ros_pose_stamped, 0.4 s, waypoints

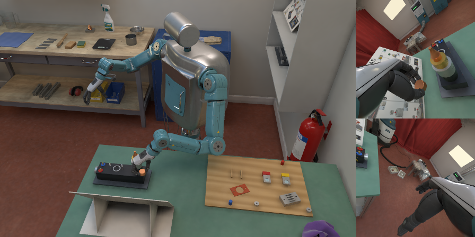R 472 -315 249, 0 0 -100, 100 0 0, 96, tips 15 -12 123, 21 106 124, 4 106 125. L 486 261 166, -1 0 -100, -96 26 1, 24, tips 15 -28 125, 24 -67 126, 6 -67 125. Base. Camera 866 1157 1283, -43 -64 -64, -83 56 -1
right_pose: {position: {x: 0.4718, y: -0.3146, z: 0.2492}, orientation: {x: 0.707, y: 0.707, z: -0.001, w: 0.001}}
right_gripper: {position: 0.0960}
right_thumb: {thumb_x: 0.0150, thumb_y: -0.0120, thumb_z: 0.1231}
right_index: {index_x: 0.0212, index_y: 0.1056, index_z: 0.1243}
right_middle: {middle_x: 0.0040, middle_y: 0.1063, middle_z: 0.1253}
left_pose: {position: {x: 0.4863, y: 0.2609, z: 0.1656}, orientation: {x: 0.606, y: -0.795, z: -0.002, w: 0.003}}
left_gripper: {position: 0.0243}
left_thumb: {thumb_x: 0.0153, thumb_y: -0.0276, thumb_z: 0.1246}
left_index: {index_x: 0.0242, index_y: -0.0671, index_z: 0.1257}
left_middle: {middle_x: 0.0060, middle_y: -0.0667, middle_z: 0.1253}
base: {forward: 0.0000, left: 0.0000, turn_left: 0.000}

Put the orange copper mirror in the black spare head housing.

right_pose: {position: {x: 0.4717, y: -0.3148, z: 0.2492}, orientation: {x: 0.707, y: 0.707, z: 0.000, w: 0.000}}
left_pose: {position: {x: 0.5451, y: 0.1824, z: 0.1796}, orientation: {x: 0.676, y: -0.737, z: -0.002, w: 0.001}}
left_gripper: {position: 0.0099}
left_thumb: {thumb_x: 0.0166, thumb_y: -0.0432, thumb_z: 0.1205}
left_index: {index_x: 0.0229, index_y: -0.0587, index_z: 0.1236}
left_middle: {middle_x: 0.0059, middle_y: -0.0605, middle_z: 0.1231}
base: {forward: -0.0001, left: 0.0001, turn_left: 0.001}
